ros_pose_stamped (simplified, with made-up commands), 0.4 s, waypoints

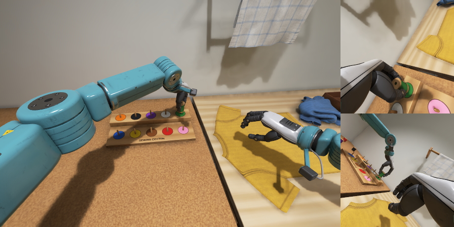R 545 -260 897, 49 33 -81, 67 46 59, 24, tips 15 27 124, 21 66 125, 4 66 125. L 704 -44 879, 1 -2 -100, -93 36 -2, 23, tips 15 -28 124, 21 -66 126, 4 -65 126. Base. Head 0 40. Camera 201 0 1260, 76 0 -64, 0 -100 0
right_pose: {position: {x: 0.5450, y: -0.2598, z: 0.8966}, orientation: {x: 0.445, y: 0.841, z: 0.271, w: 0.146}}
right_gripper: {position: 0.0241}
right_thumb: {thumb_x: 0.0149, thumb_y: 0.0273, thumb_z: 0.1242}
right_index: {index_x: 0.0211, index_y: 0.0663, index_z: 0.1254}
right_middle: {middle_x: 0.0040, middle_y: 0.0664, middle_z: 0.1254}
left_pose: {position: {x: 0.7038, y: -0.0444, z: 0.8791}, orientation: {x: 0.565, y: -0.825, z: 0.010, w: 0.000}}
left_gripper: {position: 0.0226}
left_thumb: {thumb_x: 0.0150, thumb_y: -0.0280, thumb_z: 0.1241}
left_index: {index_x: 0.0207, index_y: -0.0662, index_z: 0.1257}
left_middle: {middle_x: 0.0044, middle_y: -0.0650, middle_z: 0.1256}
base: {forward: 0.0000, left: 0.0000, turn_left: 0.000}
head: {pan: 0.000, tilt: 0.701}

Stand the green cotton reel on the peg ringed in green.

right_thumb: {thumb_x: 0.0147, thumb_y: 0.0266, thumb_z: 0.1244}
right_index: {index_x: 0.0209, index_y: 0.0667, index_z: 0.1250}
right_middle: {middle_x: 0.0040, middle_y: 0.0663, middle_z: 0.1254}
left_pose: {position: {x: 0.7037, y: -0.0444, z: 0.8636}, orientation: {x: 0.565, y: -0.825, z: 0.010, w: 0.000}}
left_gripper: {position: 0.0079}
left_thumb: {thumb_x: 0.0161, thumb_y: -0.0398, thumb_z: 0.1210}
left_index: {index_x: 0.0202, index_y: -0.0569, index_z: 0.1234}
left_middle: {middle_x: 0.0047, middle_y: -0.0609, middle_z: 0.1243}
base: {forward: -0.0001, left: 0.0000, turn_left: 0.000}
